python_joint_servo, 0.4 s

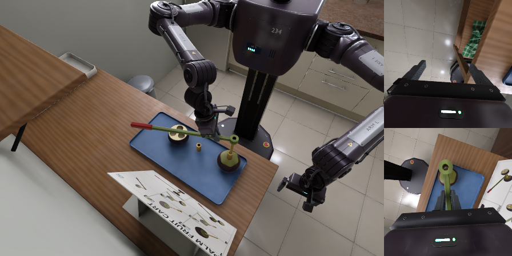R joints 107 21 -104 84 -68 30 -131, 515 -5 212, -11 32 -94, 95 33 0, 13. L joints 96 52 -114 84 -71 5 122, 520 342 60, 0 0 -100, 0 -100 0, 110. Torso joints 746. Base. Camera 927 151 881, -49 -31 -82, -50 86 -3
right.servo_j([1.862, 0.375, -1.820, 1.469, -1.188, 0.524, -2.290])
right.gripper.move(0.013)
left.servo_j([1.668, 0.916, -1.993, 1.464, -1.232, 0.094, 2.123])
left.gripper.move(0.110)
torso.move(0.746)
base.move(0.000, 0.000, 0.000)

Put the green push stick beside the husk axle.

right.servo_j([1.781, 0.381, -1.850, 1.467, -1.120, 0.463, -2.305])
right.gripper.move(0.001)
left.servo_j([1.668, 0.916, -1.993, 1.463, -1.231, 0.095, 2.122])
